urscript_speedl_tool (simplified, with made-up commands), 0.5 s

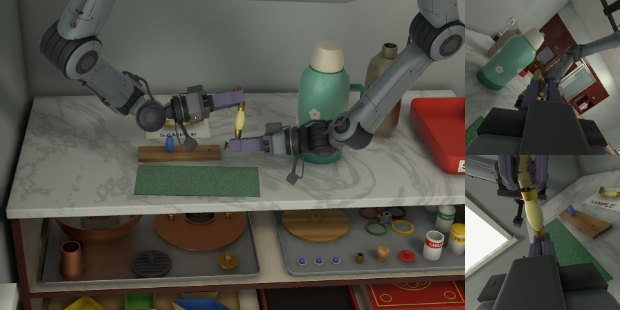R 36 934 1570, -98 17 9, 15 36 92, 7. L 42 830 1611, 97 -16 17, 3 -63 -78, 22. Base. Camera 1043, 2 52 85, 100 -3 0

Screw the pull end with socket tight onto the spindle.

right: speedl(in_tool([0.000, 0.001, 0.000, 0.01, 0.00, 0.00]), a=5)
right: rq_move(255)
left: speedl(in_tool([0.001, 0.000, -0.057, 0.01, -0.02, 0.01]), a=5)
left: rq_move(175)
set_base([0.000, 0.000, 0.000])
